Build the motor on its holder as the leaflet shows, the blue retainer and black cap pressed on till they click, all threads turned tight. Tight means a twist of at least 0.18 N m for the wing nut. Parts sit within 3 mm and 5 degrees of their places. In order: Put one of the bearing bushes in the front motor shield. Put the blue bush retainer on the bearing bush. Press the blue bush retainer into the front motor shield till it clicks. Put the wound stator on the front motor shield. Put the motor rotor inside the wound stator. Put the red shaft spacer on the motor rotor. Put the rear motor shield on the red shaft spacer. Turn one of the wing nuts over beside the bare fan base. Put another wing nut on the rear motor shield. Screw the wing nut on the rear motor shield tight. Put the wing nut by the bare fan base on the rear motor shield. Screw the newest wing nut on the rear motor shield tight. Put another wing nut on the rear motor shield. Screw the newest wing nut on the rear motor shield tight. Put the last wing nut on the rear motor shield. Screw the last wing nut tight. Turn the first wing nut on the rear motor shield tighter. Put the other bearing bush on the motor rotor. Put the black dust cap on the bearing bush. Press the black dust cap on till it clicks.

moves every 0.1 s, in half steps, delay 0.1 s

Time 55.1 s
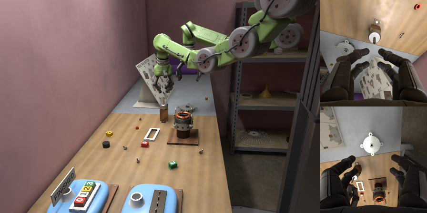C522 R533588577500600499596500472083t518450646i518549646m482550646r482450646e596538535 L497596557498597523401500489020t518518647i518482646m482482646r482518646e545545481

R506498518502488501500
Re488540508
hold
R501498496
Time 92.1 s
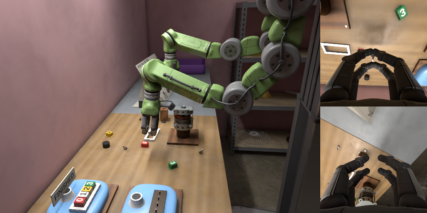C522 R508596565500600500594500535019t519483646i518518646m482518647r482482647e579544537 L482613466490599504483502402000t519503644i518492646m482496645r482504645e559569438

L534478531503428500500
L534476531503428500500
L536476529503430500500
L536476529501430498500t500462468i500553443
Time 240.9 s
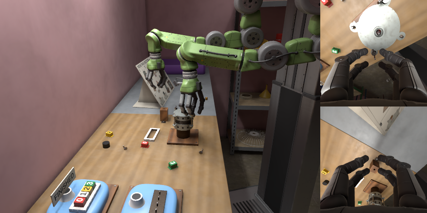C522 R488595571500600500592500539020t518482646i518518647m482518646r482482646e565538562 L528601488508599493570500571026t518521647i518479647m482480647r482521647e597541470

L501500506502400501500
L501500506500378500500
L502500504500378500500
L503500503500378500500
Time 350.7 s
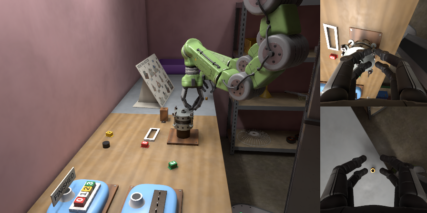C522 R572622628521594527579500438030t518477646i518523646m482523646r482477646e606566550 L529602505500599490600500500005t518510646i518489647m482489647r482511647e569562449

L501498496500508500500t500495500i500500499m500505500r500495500
L500500497500550500500m500505500r500495500
L496500499500594500500t500484491i500529485m500524486r500476486
L494500501500618500500t500469477i500549462m500543464r500457463
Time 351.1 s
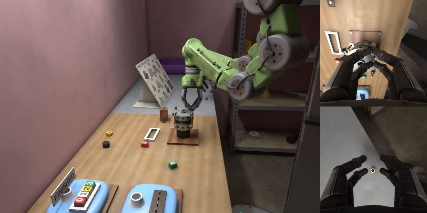C522 R572622628521594527579500438030t518477646i518523646m482523646r482477646e606566550 L529602505498599490597500476002t519505647i518487647m482493647r482506647e569562449

Re499502502 L496500502500622500500t500461463i500557441m500551442r500449441e510488485
L495498503500622500500i500554443m500550444r500450443
L496498505500622500500i500555443
L498496506500624500500t499462466m500550445r500450445
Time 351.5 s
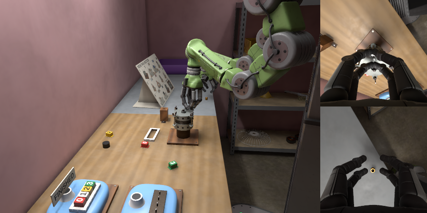C522 R572622628521594527579500438030t518477646i518523646m482523646r482477646e606567550 L527602506491599495544499410000t519502644i518491646m482496645r482504645e571560446

L501496506501622498500
L502498507501622498500
L505496507500622500500
Re499502502 L506496505500624500500e505482491
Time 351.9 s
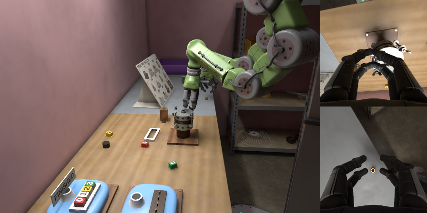C522 R572622628521594527579500438030t518477646i518523646m482523646r482477646e606567550 L527602508491600504458500409000t519502644i518491646m482496645r482504645e573559443

Re499504502 L507498504500622500500e502478494
L509496502500622500500
L510496500500622500500
L510498498500624500500
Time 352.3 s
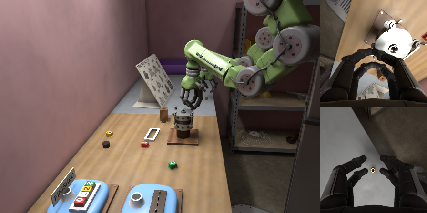C522 R572622628521594527579500438030t518477646i518523646m482523646r482477646e605567550 L528602509497600509403500475000t519502644i518491646m482496645r482504645e574555441

L511498496500624500500
L511496493500624500500
L509496492500622500500
L508498491500622500500
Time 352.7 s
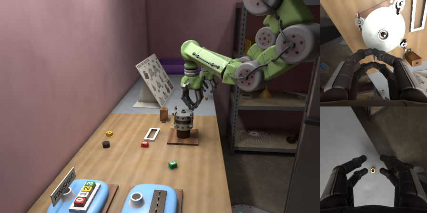C522 R572622629521594527579500438030t518477646i518523646m482523646r482477646e606567550 L530602509506599508419500559000t519502644i518491646m482496645r482504645e573551442

L506498489500622503500t499463467i500555442e490486512
L505498488502624501500e491494514
L502496488500624500500e491498514
Re499500502 L499496489500622500500e491494514
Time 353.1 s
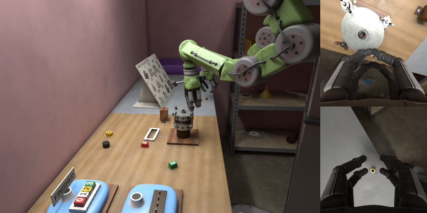C522 R572622629521594527579500438030t518477646i518523646m482523646r482477646e606567550 L531602508510599501495499600000t519502644i518491646m482496645r482504645e571548445

L499498489500622503500e495494509
L496498489502624501500e496496507
Re499500502 L495496491500624500500e498492506
L494496492500622500500e500494503
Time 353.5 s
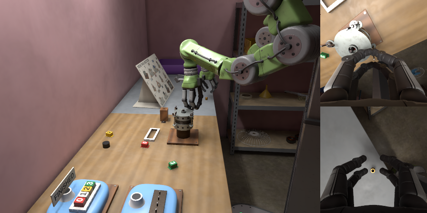C522 R572622629521594527579500438030t518477646i518523646m482523646r482477646e606567550 L531603506507599493574499568000t519502644i518491646m482496645r482504645e570547447

L492498494502614501500t499470477i501548460m500543462r500457462
L495496496502574501500t500489494i500520491m500518491r500482491
L498496496500530500500t500501500i500500501m500500501r500500501
L500496497500506500500i500499500m500499500r500501500
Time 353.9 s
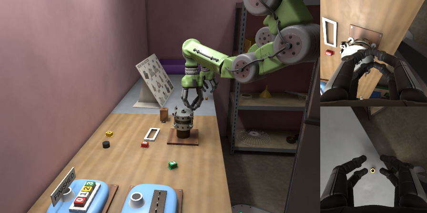C522 R572622628521594527579500438030t518477646i518523646m482523646r482477646e606567550 L529602505501600490600500509000t519504645i518491647m482495646r482505646e570545447

Lt500501499i500498499m500499499r500501499
Lt500500499i500498499m500499499r500501499
Lt500505499i500495499m500495499r500505499
Lt499514501i500489500m500489501r500512501
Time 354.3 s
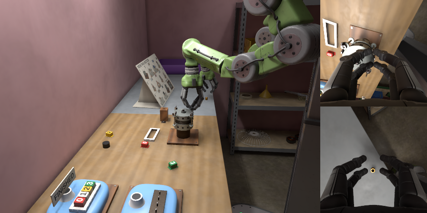C522 R572622628521594527579500438030t518477646i518523646m482523646r482477646e605567550 L529602505501599490600500508002t519506645i518489646m482493646r482507646e570545447

Lt499515501i500491500m500488501r500512501
Lt500509501r500509501
Lt500503501m500495500r500505500
hold
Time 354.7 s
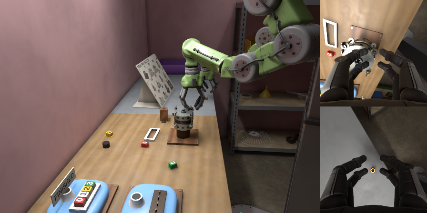C522 R572622628521594527579500438030t518477646i518523646m482523646r482477646e605567550 L529602505501599490600500508026t518521646i518479646m482481646r482519647e570545447

hold
hold
L503500500500450500500
L505500504500402500500
L505500504500380500500
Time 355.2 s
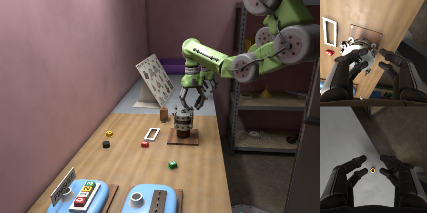C522 R572622628521594527579500438030t518477646i518523646m482523646r482477646e605567550 L529602505501599490599500511026t518521647i518479646m482479646r482521646e570546447

L505500504500378500500
L504500501500376500500
L504500501500378500500
L502500501500378500500
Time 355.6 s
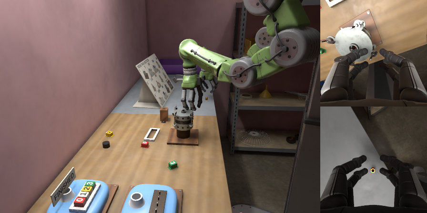C522 R572622628521594527579500438030t518477646i518523646m482523646r482477646e606567550 L530602507508599494557500582026t518521647i518479646m482479646r482521646e569551447

L500498503500376500500
L500498503500376500500
L499498502500378500500
L499500502500378500500
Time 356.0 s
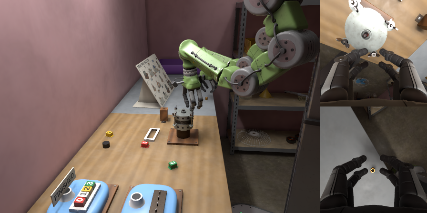C522 R572622628521594527579500438030t518477646i518523646m482523646r482477646e606567550 L530602508509599504461500592026t518521647i518479646m482479646r482521646e570558446

L497500500500378500500
L497500500500378500500
L497498500500378500500
L496500499500376500500
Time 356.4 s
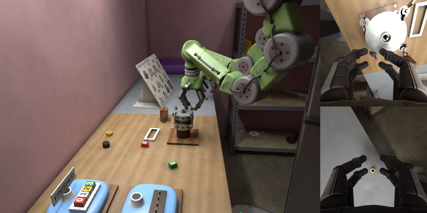C522 R572622628521594527579500438030t518477646i518523646m482523646r482477646e606567550 L530602509504599509408500539026t518521647i518479646m482479646r482521646e572564444

L495500496500376500500
L495500496500376500500
L498498496500378500500
L499498494500378500500
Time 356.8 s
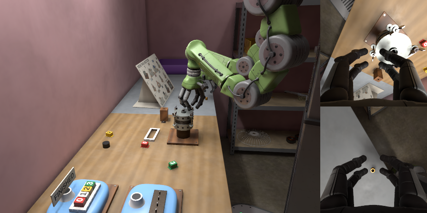C522 R572622628521594527579500438030t518477646i518523646m482523646r482477646e605567550 L528602509494599508417499444026t518521647i518479646m482479646r482521646e572567444

L499500494500378500500
L498500493500376500500e493498515
Re499498502 L501500493500376500500e494480511
Re499502502 L502498494500378500500e496468507
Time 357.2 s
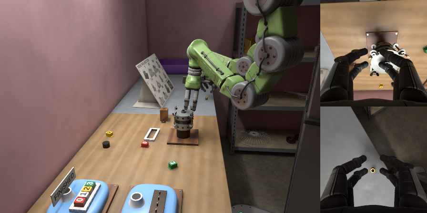C522 R572622628521594527579500438030t518477646i518523646m482523646r482477646e606567550 L528602508490599501480499402026t518521647i518479646m482479646r482521646e571568446

Re499506502 L504498493502378501500e496466507
Re499506502 L504498493502378501500e494468508
L504500493500376500500t500497500i500502500m500502500r500498500e490482512
L504500493500376500500t500495500i500504500m500504500r500496500e490494512
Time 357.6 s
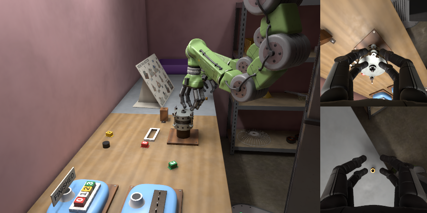C522 R572622628521594527579500438030t518477646i518523646m482523646r482477646e605568550 L528602507492599493563500422026t518521647i518479646m482479646r482521646e570562447

L505498494502386501500t500495500r500496500
L505498494502428501500t500495500i500504500m500504500r500496500
L501498496500472500500t500495500i500504500m500504500r500496500
Lt500495500i500504500m500504500r500496500
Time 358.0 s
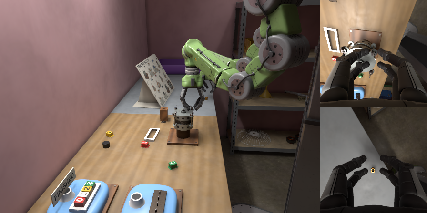C522 R572622629521594527579500438030t518477646i518523646m482523646r482477646e605568550 L529602506500599490600500497017t518515647i518483646m482483646r482517646e569561449

L501500498500500500500t500495500i500504500m500504500r500496500
Lt500495500i500504500m500504500r500496500
Lt500495500i500504500m500504500r500495500
Lt500495500i500504500m500504500r500495500
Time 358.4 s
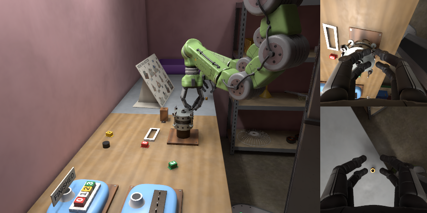C522 R572622628521594527579500438030t518477646i518523646m482523646r482477646e605568550 L529602506500599489600500500007t518510647i518487646m482487646r482513646e569561449

Li500499500m500504500r500495500
L501498496500508500500t500500499i500499500m500504500r500495500
L498500496500544500500m500504500r500496500
L496500499500582500500t500492497i500511496m500509496r500490496
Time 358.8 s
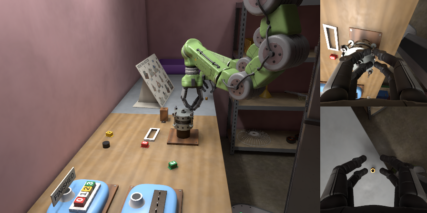C522 R572622628521594527579500438030t518477646i518523646m482523646r482477646e605568550 L529602506500599489600500498003t519506647i518487647m482492646r482507647e569561449

L496500499500604500500i500511496m500508496r500492496
L497500500501608498500t500492497i500512495m500509495r500491495
L496500502500608500500t500493497i500513495m500510495r500490495
L497500503500606500500t500493496i500514494m500511495r500489494
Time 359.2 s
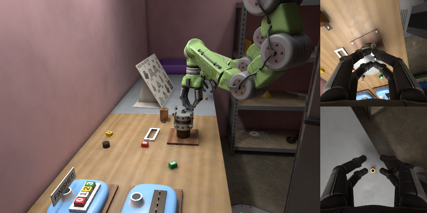C522 R572622628521594527579500438030t518477646i518523646m482523646r482477646e605568550 L528602506494599492577499436000t519503646i518487647m482494646r482505646e570561447

Re497500500 L499500504500608500500t499492496i500516493m500512494r500488494e510490485
L499500504500608500500t499491495i500517492m500513493r500487493
L500500503500608500500i500518492m500514493r500486493
L502500504502608501500t499490495i500519491m500515492r500485492
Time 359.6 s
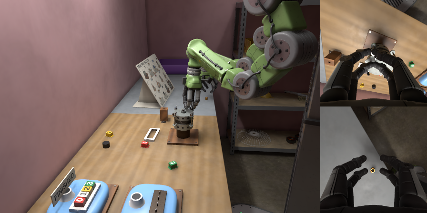C522 R572622628522594527579500438030t518477646i518523646m482523646r482477646e605568550 L527602507490599498510499401000t519503646i518488647m482494645r482505646e572559444

L503498503502608501500t499489494i500521490m500517491r500483491
L503498503500608500500t499488494i500522490m500518491r500482490
L504500501500608500500t499487493i500523489m500519490r500481489
L504500501500600500500t499486493i500524488m500520489r500480489
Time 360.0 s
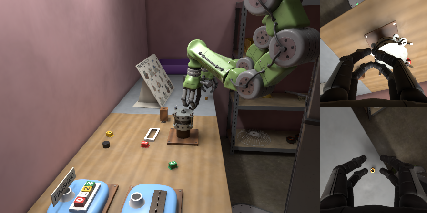C522 R572622628521594527579500438030t518477646i518523646m482523646r482477646e605568550 L528602509492599506437500422000t519503645i518488647m482494645r482505646e573558442

L503498500500564500500t499486492i500526487m500521488r500479488
L501498498500526500500t499485491i500527486m500522487r500478487
Lt499484491i501528485m500523487r500477486
Lt499483490i501529484m500524486r500476485
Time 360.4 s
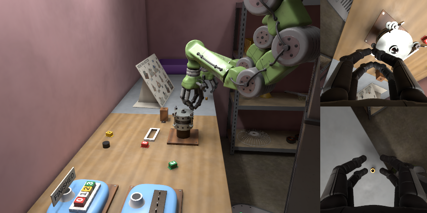C522 R572622628521594527579500438030t518477646i518523646m482523646r482477646e605568550 L528602510496600509409500459000t519502645i518488647m482494645r482505645e573556441

L501500496500508500500i501530483m500525485r500475484
Re500500500 L503500497500544500500t498482489i501531482m500526484r500474483e501486498
L505498497501584498500t498481488i501532481m500527483r500473482
L507498498501604498500i501533480m500528482r500472482
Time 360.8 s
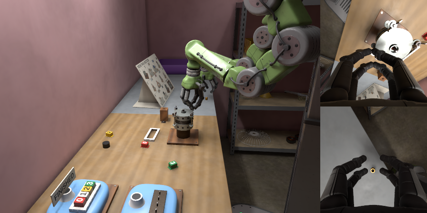C522 R572622628521594527579500438030t518477646i518523646m482523646r482477646e605568550 L528602510496600509404499471000t520502645i518488647m482494645r482504645e574555441

L507498495500608500500t499480487i501534479m500529481r500471481
L507498495500610500500t498479487i501535478m500530480r500470480
L505498494500602500500t498478486i501537477m500531479r500469479
L502498494501566498500t498477486i501538476m500532478r500468478
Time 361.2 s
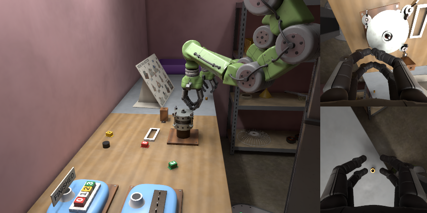C522 R572622628521594527579500438030t518477646i518523646m482523646r482477646e605568550 L530602509504600509410500544000t520502645i518487647m482495645r482504645e573552442

L500500497501528498500t497477485i501539475m500533477r500467477
L497500497t497476484i502540474r500466476
Lt496475483i502541472m500535475r500465474
L496500499502508501500i502542471m500536474
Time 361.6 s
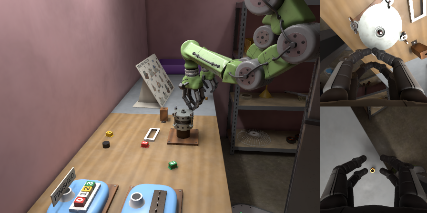C522 R572622628521594527579500438030t518477646i518523646m482523646r482477646e605568550 L531602509507599507426500568000t521502645i518487647m482495645r482504645e572550443

L498500499502538501500t497474482i502543470m500536473r500464472
L500500497500566500500i502544469m500537472r500463471
L500496503501554498500t499477483m500538471r500462470
Li500542469m500539470r500461469
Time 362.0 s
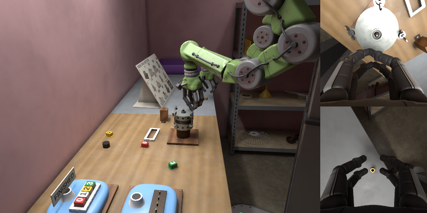C522 R572622628521594527579500438030t518477646i518523646m482523646r482477646e605568550 L531603507507600506439500579000t519494641i518489646m482495645r482504645e572549443

Lt500481485i500543467m500540468r500460468
L509498502500500500500t499480485i500544466r500460467
L508498499
L506496499t499490493i500535477m500530479r500470479
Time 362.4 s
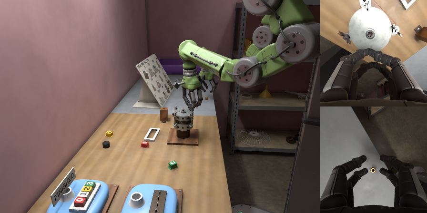C522 R572622628522594527579500438030t518477646i518523646m482523646r482477646e605568550 L530602508509600505453500588000t519493640i518488647m482495645r482504645e571548444

L503494500t499511502i500512493m500506495r500495495
L504488498t499525506i500493499m500487501r500514501
L506480499t500526506i500490500m500484502r500517502
L507478501t500518505i500489501m500486503r500514503
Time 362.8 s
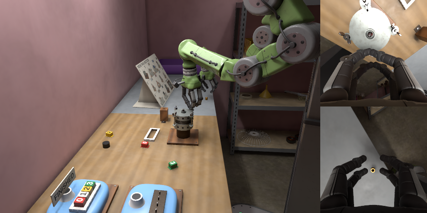C522 R572622628522594527579500438030t518477646i518523646m482523646r482477646e606568550 L530602508509599505454500589000t519498640i518489647m482494644r482505644e571548444

L507478501i500490501e497498503
L504486498i500496500r500503500e497502503
Li500499500
hold
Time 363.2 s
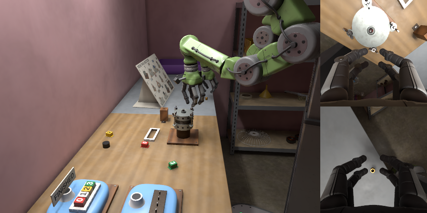C522 R572622628521594527579500438030t518477646i518523646m482523646r482477646e606569550 L531597509509599505453500588027t518521647i518478646m482480647r482520647e571547444

hold
Li500501500
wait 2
L500498497500486500500
L500498497500472500500
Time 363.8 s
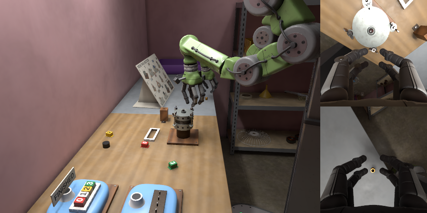C522 R572622628521594527579500438030t518477646i518523646m482523646r482477646e605569550 L531597508509599505453500588026t518521647i518479646m482479647r482521646e571547444

L501500496500454500500
L501500496500438500500
L501500496500428500500
L500498497500426500500
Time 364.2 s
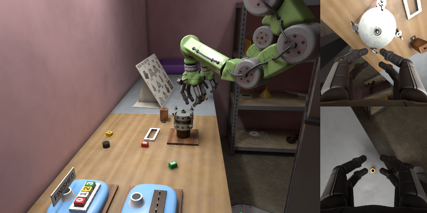C522 R572622628521594527579500438030t518477646i518523646m482523646r482477646e605569550 L531597508508599507433500574026t518521647i518479646m482479647r482521646e572549443

L501498496500424500500
L501498496500424500500
L500500497500424500500
L500500497500424500500
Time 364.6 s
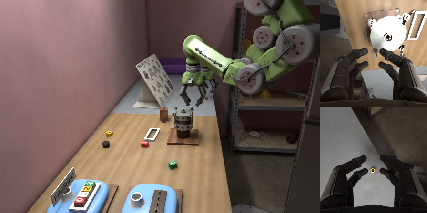C522 R572622628521594527579500438030t518477646i518523646m482523646r482477646e605569550 L531597508502599510403500522026t518521647i518479646m482479647r482521646e574553441

L501500496500422500500
L501498496500422500500
L500498497500424500500
L500498497500424500500
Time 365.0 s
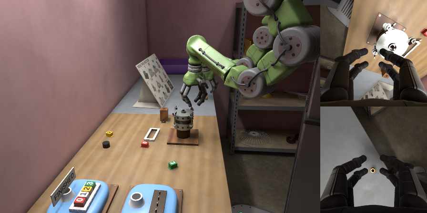C522 R572622628521594527579500438030t518477646i518523646m482523646r482477646e605569550 L530597508497599510403500474026t518521647i518479646m482479647r482521646e574557440

L500500497500424500500
L500500497500424500500
L500500497500424500500e498502506
L500498497500424500500
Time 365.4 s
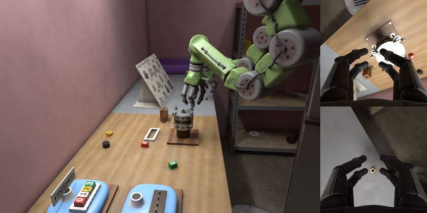C522 R572622628521594527579500438030t518477646i518523646m482523646r482477646e605569550 L530597507492599506437500423026t518521647i518479646m482479647r482521646e574559441

L501498496500422500500
L501500496500422500500
L500500497500424500500
L500500497500424500500
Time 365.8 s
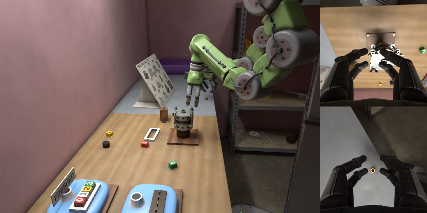C522 R572622628521594527579500438030t518477646i518523646m482523646r482477646e605568550 L530597507490599501487500401026t518521647i518479646m482479647r482521646e573560443

Re497500500 L500498497500424500500e493492512
L500498497500424500500e493482512
Re500496500 L500498497500424500500e495478509
L500498497502424501500e494482511
